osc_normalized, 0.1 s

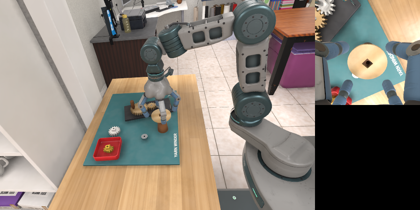R 480 -183 117, 0 0 -100, -23 97 0, 97, tips 0 -58 157, 58 0 157, 0 58 157, -58 0 157. Base. Camera 414 386 607, 10 -78 -62, -99 -5 -10

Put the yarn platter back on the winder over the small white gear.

[-0.002, 0.002, -0.033, 0.000, 0.000, 0.000, -0.22, 0.000, 0.000, 0.000, 0.000, 0.000, 0.000, 0.000, 0.000, 0.000, 0.000, 0.000, 0.000, 0.000, 0.000, 0.000]
